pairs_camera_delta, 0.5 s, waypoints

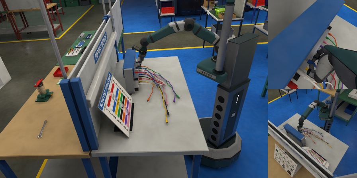R 37 -174 1688, -18 98 -5, 3 5 100, 1, tips 18 36 106, 18 57 108, 6 45 62. Base. Camera 964, -9 -83 -55

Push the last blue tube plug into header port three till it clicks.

position x=-7 y=+0 z=+0 rotation rx=+0.0 ry=+0.0 rz=-0.1 grip=-1 thumb thumb_x=+3 thumb_y=+19 thumb_z=-12 index index_x=+4 index_y=-19 index_z=-13 middle middle_x=+0 middle_y=+0 middle_z=+0 | base forward=+0 left=+0 turn_left=+0.0
